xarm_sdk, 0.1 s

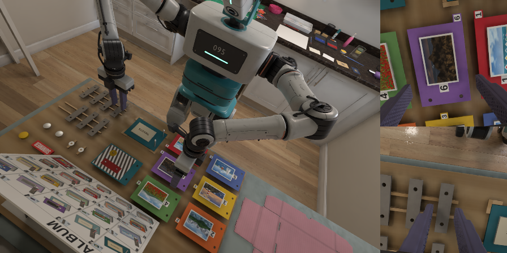R 395 -271 51, 0 0 -100, 0 100 0, 36. L 503 110 56, 0 0 -100, -100 0 0, 108. Camera 793 135 684, -61 -12 -78, -47 86 23
right.set_servo_cartesian([395.4, -270.6, 51.3, 180.0, -0.1, 179.8])
right.set_gripper_position(238)
left.set_servo_cartesian([503.4, 109.7, 56.2, -179.8, 0.2, -90.0])
left.set_gripper_position(717)

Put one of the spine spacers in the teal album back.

right.set_servo_cartesian([396.4, -270.2, 35.3, 180.0, -0.1, 180.0])
left.set_servo_cartesian([503.5, 109.6, 56.1, -179.8, 0.2, -90.0])
